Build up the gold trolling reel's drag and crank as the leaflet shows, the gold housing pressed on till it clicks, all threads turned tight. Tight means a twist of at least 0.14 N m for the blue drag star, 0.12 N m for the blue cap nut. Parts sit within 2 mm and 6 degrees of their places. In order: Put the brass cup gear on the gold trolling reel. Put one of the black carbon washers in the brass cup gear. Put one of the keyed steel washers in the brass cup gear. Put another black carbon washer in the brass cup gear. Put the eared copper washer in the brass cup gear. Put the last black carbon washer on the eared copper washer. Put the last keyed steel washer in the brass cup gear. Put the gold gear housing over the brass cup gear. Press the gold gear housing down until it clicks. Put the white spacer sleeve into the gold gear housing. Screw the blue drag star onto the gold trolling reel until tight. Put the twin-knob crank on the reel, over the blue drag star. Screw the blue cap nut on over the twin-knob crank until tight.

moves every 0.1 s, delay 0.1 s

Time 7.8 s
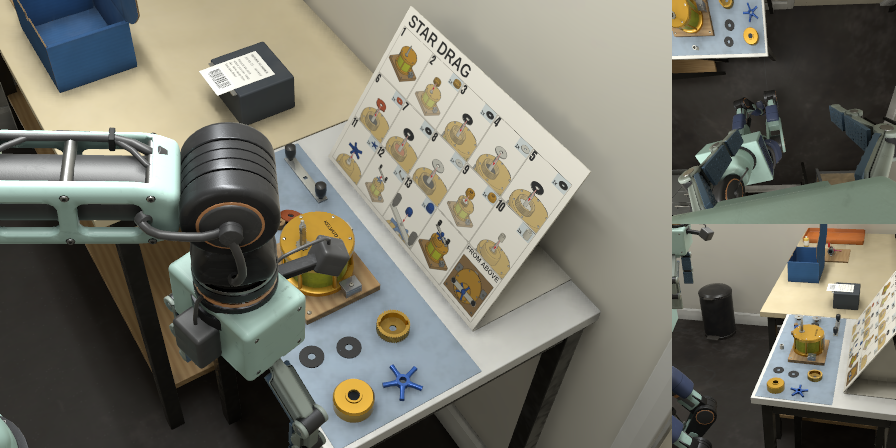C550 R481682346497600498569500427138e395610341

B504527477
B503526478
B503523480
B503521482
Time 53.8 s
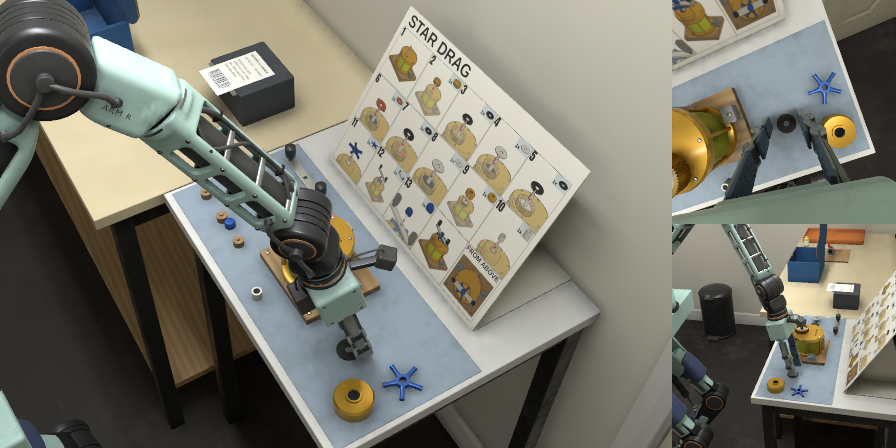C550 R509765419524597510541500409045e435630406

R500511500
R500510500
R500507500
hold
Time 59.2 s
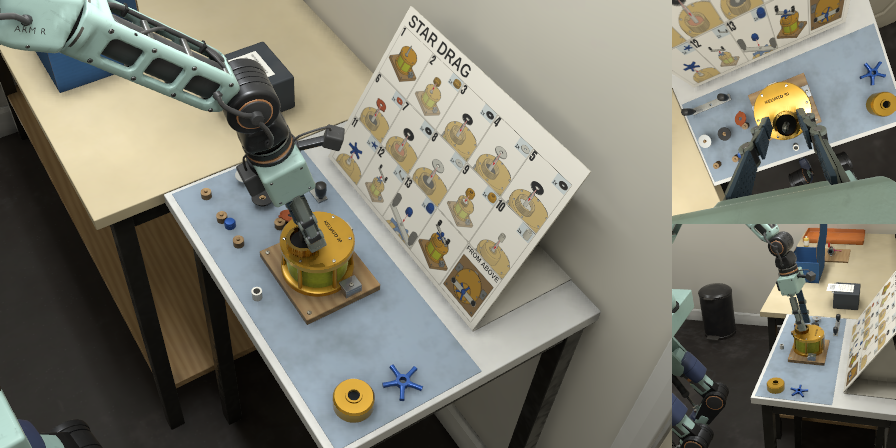C550 R492743451524597511541500409045e411622415

R499475505499496501500
R497471512498493503500
R494480525497490505500
R491496537497487506500
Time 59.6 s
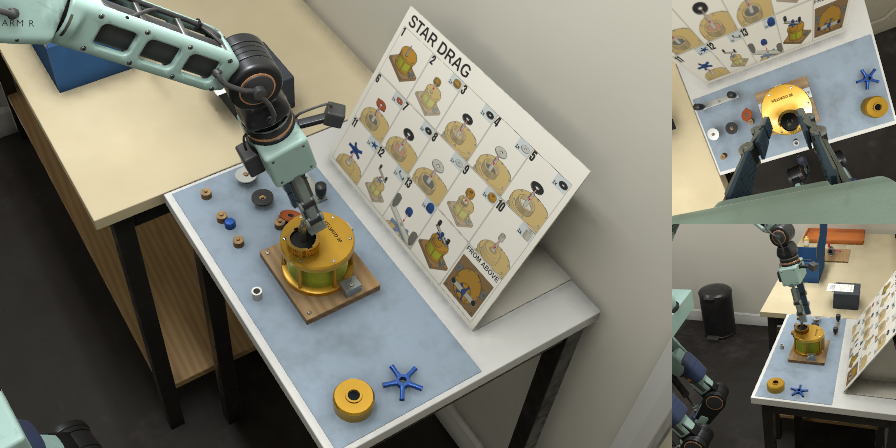C550 R492733453521597511546500411045e409620412

R489514545496483506500
R489528547495481506500
R489541542494480507500
R492549532494481506500
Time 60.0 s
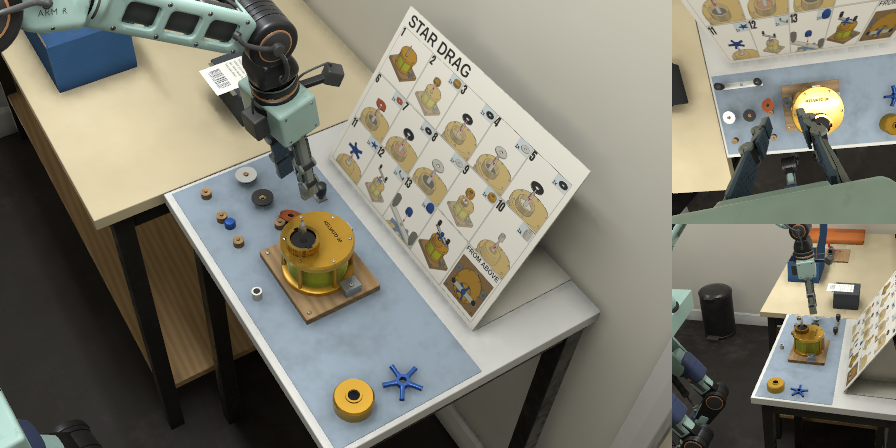C550 R488737471510599508566499425045e415628423

R495548519495484505500
R497543510497488503500
R499532504498493502500e509520513
R500520501499496501500
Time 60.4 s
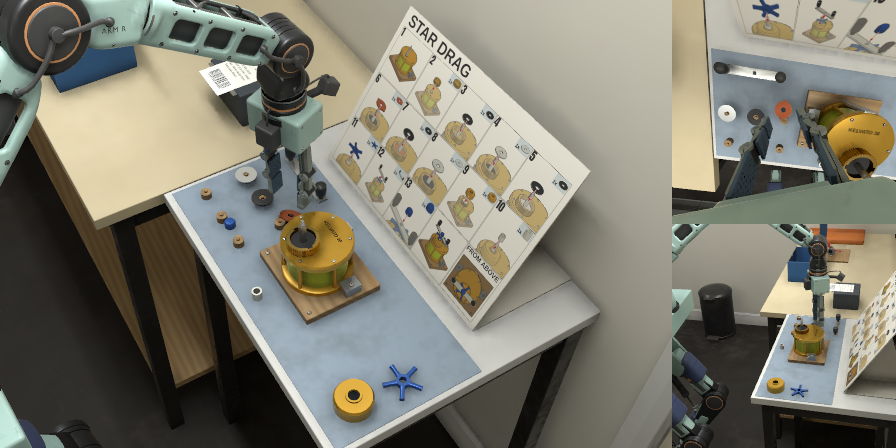C550 R485757481501600501582500443045e424643434

R500509500
hold
R500500500
hold
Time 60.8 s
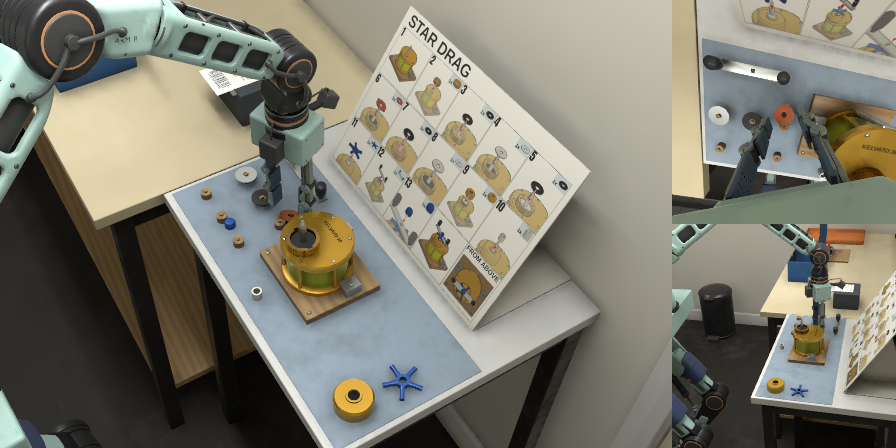C550 R485763481500600500584500446045e426646436

hold
R500502500500497500500
R500505501500494500500
R501509501499491501500
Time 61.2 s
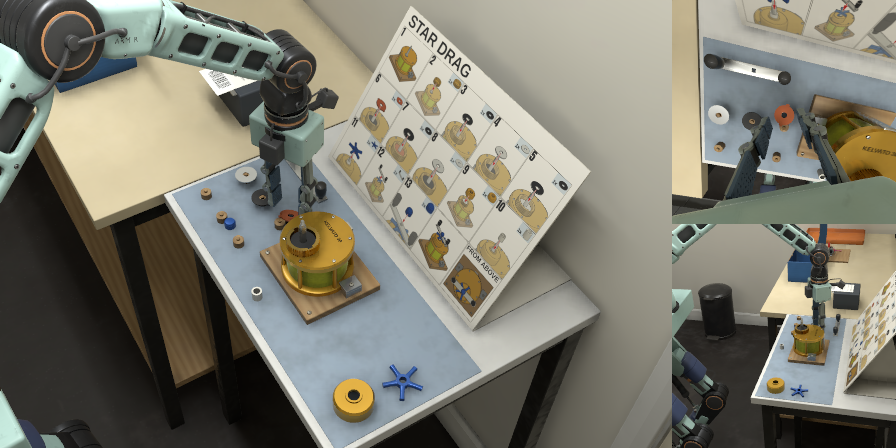C550 R485763482500600500586500448045e426646436

R501511501498489501500
R500511500498492500500
R500510500
R500506500500500500500
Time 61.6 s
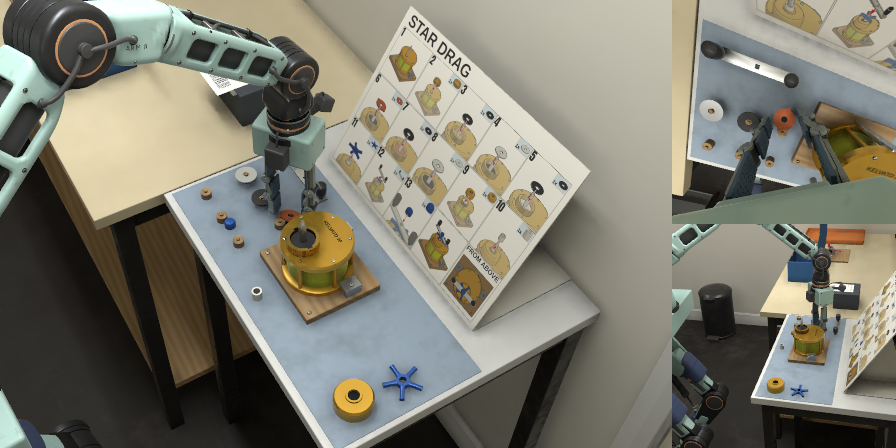C550 R485768482499600497591500459045e428649438

hold
hold
R500499500500500500486
hold
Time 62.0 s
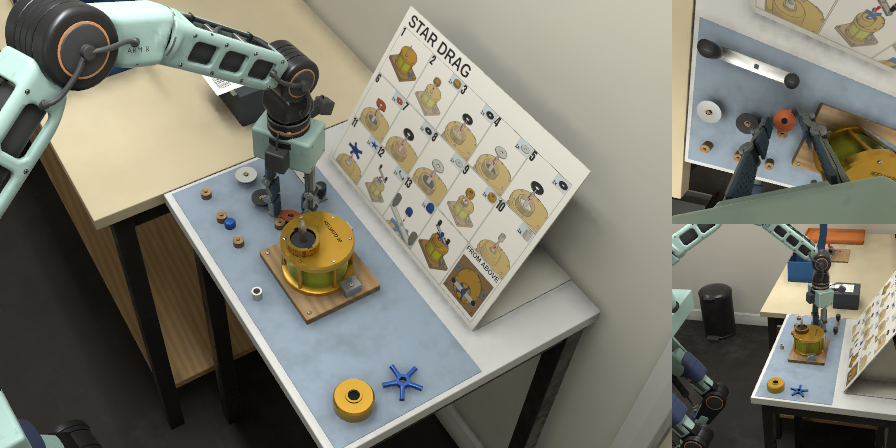C550 R485769482499600497591500459045e428650438

hold
hold
hold
hold
R500494500
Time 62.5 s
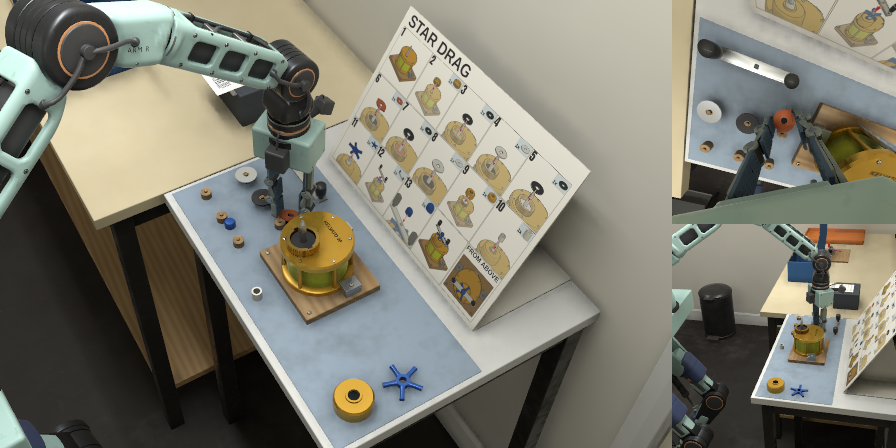C550 R485769482499600497591500459035e428650438

R500486499501502500500
R500473497503511498500
R501463493505522497500
R502456487507533495500
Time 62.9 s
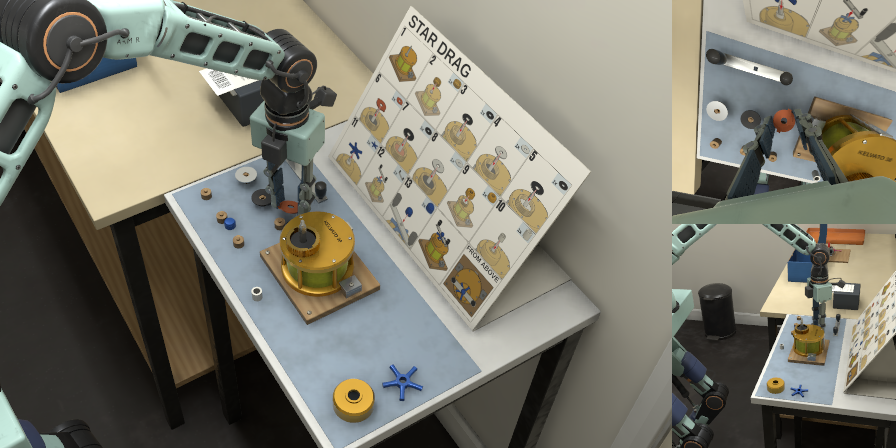C550 R485760481501600501586499449035e426646436

R503456480508540493500
R504461475507543491500
R504465470505544490500e458475490
R505469466503545489500
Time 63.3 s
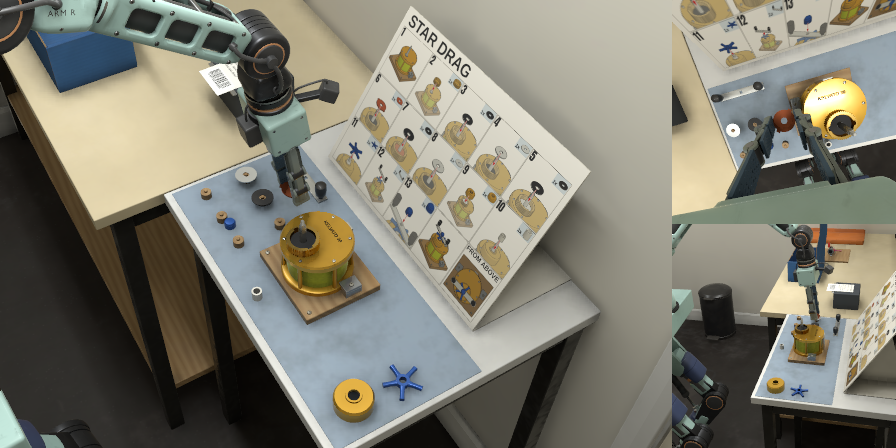C550 R487743472516598508543500410035e414630427

R506471463501544488500
R506476462499538490500
R505482466498529492500
R504492475498519495500
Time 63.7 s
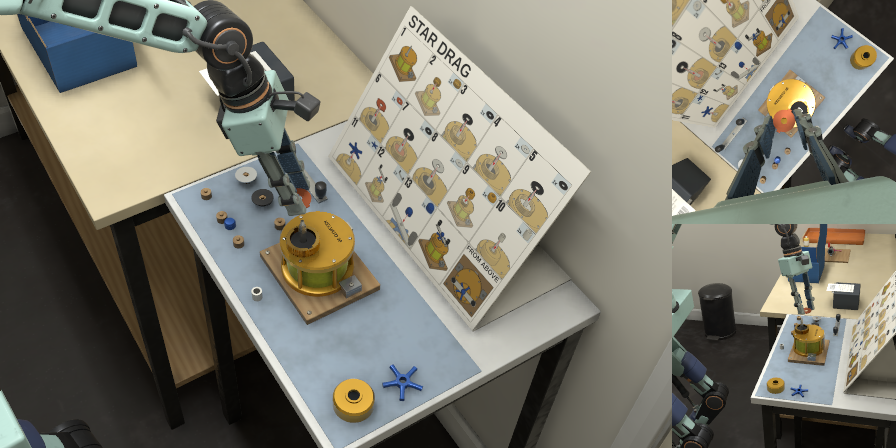C550 R489731456532595496485501401035e397624425

R503501486498510497500
R502504495
hold
R500500500500500500500
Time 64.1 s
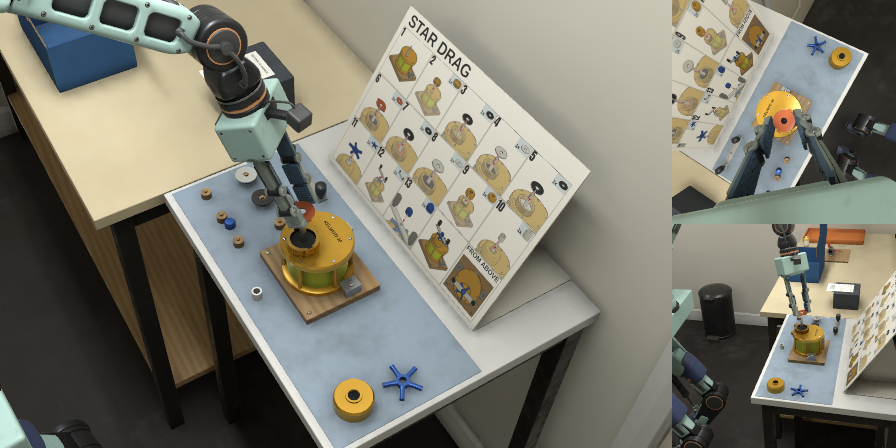C550 R490731451535593490472500404035e394625427

hold
R500501500
R500503500
R500506500
R500509500
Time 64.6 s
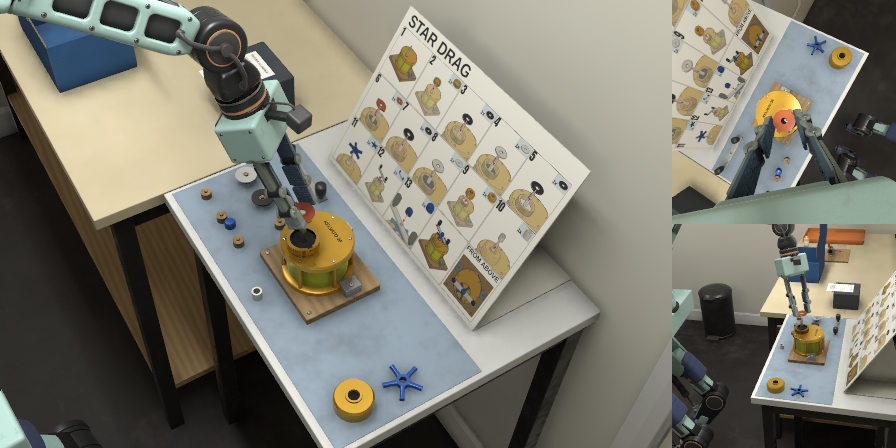C550 R490731451535593490472500404035e394625427

R500512500
R500513499
R500512500
R500510500
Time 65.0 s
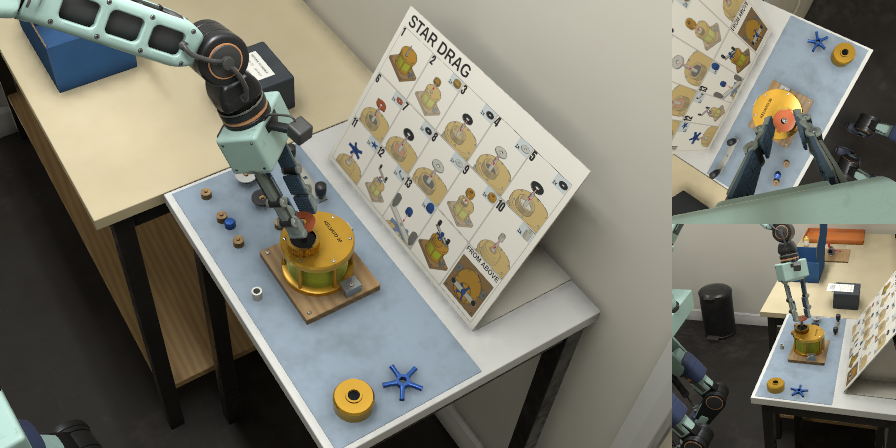C550 R490736451535593490472500404035e395627429

R500507500
R500503500
R500501500
hold
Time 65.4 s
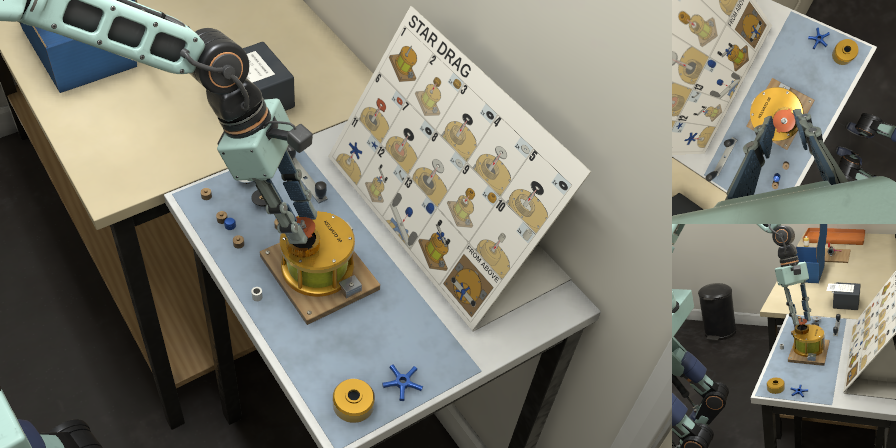C550 R490739451535593490472500404035e396628430

hold
R500503500
R500506500
R500508500
R500507500500500500510
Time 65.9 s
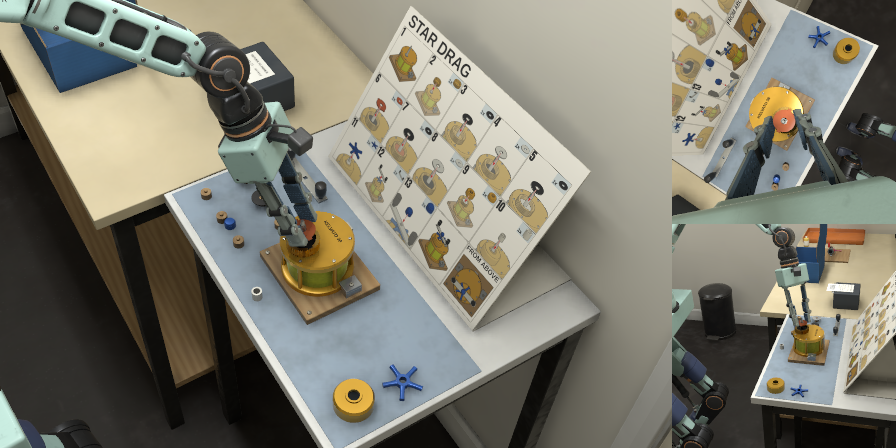C550 R490741451535593490472500404035e396628431

R500504500
hold
hold
hold
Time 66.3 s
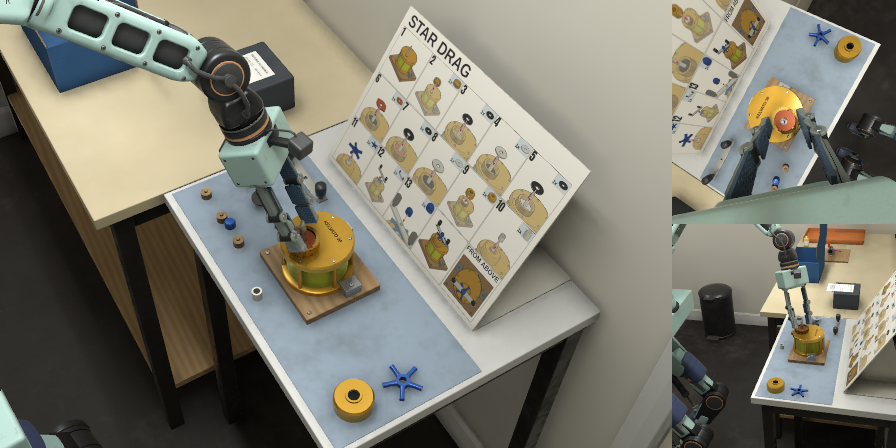C550 R490742451535593490472500404046e397629432

hold
R500495500
R499488501
R498478504500500502500
R497473508501499503500
